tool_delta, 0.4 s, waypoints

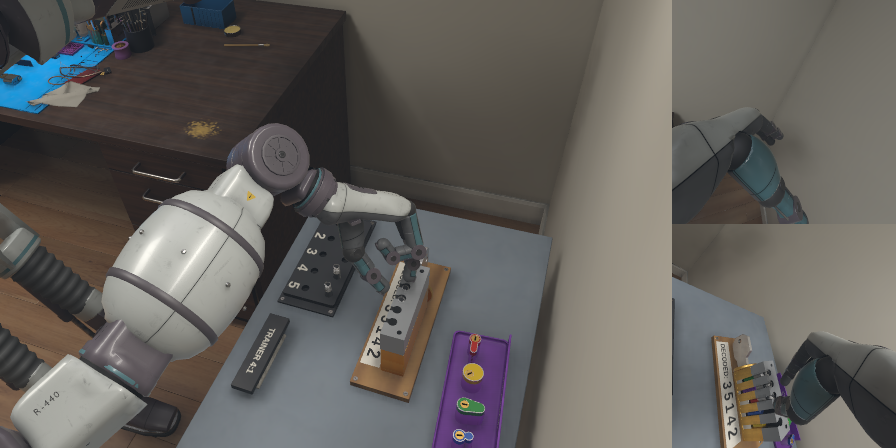R 46 661 553, 25 89 -38, 93 -11 36, 9, tips 21 37 153, 23 79 155, 9 53 89. L 45 346 1106, 67 57 -47, -49 -14 -86, 119, tips 21 13 152, 30 -130 154, 6 -130 154. Camera 1642, -4 71 71, 100 6 0

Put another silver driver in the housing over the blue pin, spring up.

R646453496501501500499t500500500i499500500m499501504 L500500500
